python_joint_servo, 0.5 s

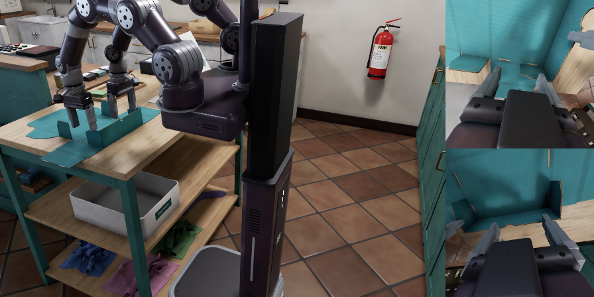R joints -24 42 18 92 0 28 25, 446 -15 94, 1 1 -100, -2 -100 -1, 92. L joints -8 47 25 70 1 41 -83, 514 124 79, -5 0 -100, -100 1 5, 77. Torso joints 826. Base. Camera -412 927 602, 37 -79 -49, -91 -42 0
right.servo_j([-0.422, 0.733, 0.307, 1.601, 0.003, 0.487, 0.436])
right.gripper.move(0.092)
left.servo_j([-0.138, 0.820, 0.439, 1.221, 0.010, 0.711, -1.453])
left.gripper.move(0.077)
torso.move(0.826)
base.move(0.000, 0.000, 0.000)

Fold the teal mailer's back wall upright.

right.servo_j([-0.431, 0.750, 0.337, 1.615, 0.007, 0.435, 0.441])
left.servo_j([-0.138, 0.821, 0.441, 1.215, 0.006, 0.677, -1.450])
left.gripper.move(0.076)
